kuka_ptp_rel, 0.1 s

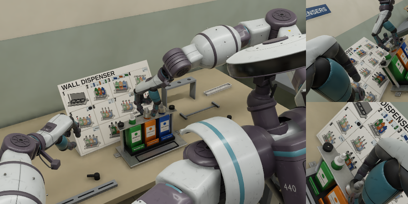R joints 142 26 -100 120 70 -61 65, 617 135 964, -1 0 -100, 79 62 -1, 14, tips 21 33 153, 23 81 155, 9 53 85. L joints 121 116 -87 125 154 -38 -69, 504 451 1014, 42 -41 -81, -58 57 -58, 4, tips 21 -41 153, 24 -76 155, 8 -54 93. Torso joints 315. Base. Camera -383 575 1671, 77 -36 -52, -43 -90 -2

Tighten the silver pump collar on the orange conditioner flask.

R: PTP_REL {A1 0.40, A2 -2.65, A3 0.03, A4 -0.07, A5 -0.89, A6 -7.37, A7 10.95}
R: GRIP(0.5)
L: PTP_REL {A1 0.01, A2 -0.02, A3 -0.03, A4 -0.05, A5 0.03, A6 -0.03, A7 -0.03}
L: GRIP(4.4)
